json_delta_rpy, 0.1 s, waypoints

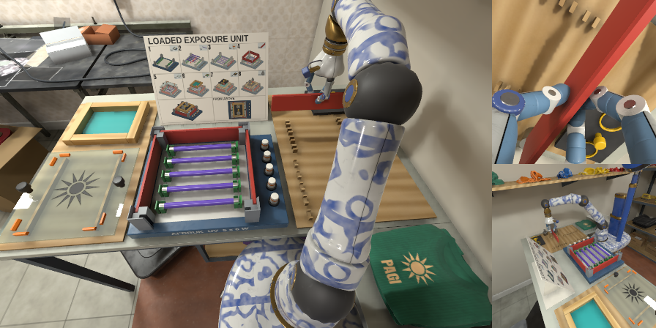R 578 -135 155, 0 2 -100, 100 0 0, 2, tips 0 -12 144, 3 6 142, -6 6 142. Base. Head -5 53. Camera 14 144 579, 60 -5 -80, -9 -100 0

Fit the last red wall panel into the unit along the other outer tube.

{"arm": {"position": {"x": -49.7, "y": 58.0, "z": 5.2}, "rotation": {"roll": 0.7, "pitch": 0.2, "yaw": 0.6}, "grip": 0.35, "thumb": {"thumb_x": 0.0, "thumb_y": 37.3, "thumb_z": -32.7}, "index": {"index_x": -35.4, "index_y": -25.5, "index_z": -47.8}, "middle": {"middle_x": 37.0, "middle_y": -24.3, "middle_z": -47.9}}, "base": {"forward": 0.2, "left": -0.8, "turn_left": 0.0}, "head": {"pan": -0.1, "tilt": 0.0}}
